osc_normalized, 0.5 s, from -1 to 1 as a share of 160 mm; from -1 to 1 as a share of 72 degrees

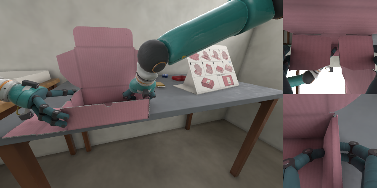R 584 -123 25, 68 -1 -74, -2 -100 0, 20, tips 0 -18 129, 12 19 130, -12 19 131. L 544 102 47, 1 -92 -40, 100 -1 5, 126, tips 0 95 130, 12 -86 138, -12 -85 138. Base. Camera 189 -26 202, 90 -26 -36, -28 -96 0

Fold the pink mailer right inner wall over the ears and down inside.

[0.000, 0.000, 0.000, -0.002, 0.002, 0.001, 1.00, 0.000, 0.026, -0.013, 0.000, -0.030, -0.011, 0.000, -0.031, -0.013, 0.000, 0.000, 0.000, 0.000, 0.000, 0.000, -1.00, 0.000, -0.004, 0.007, 0.000, 0.000, 0.000, 0.000, 0.000, 0.000, 0.000, 0.000, 0.000]
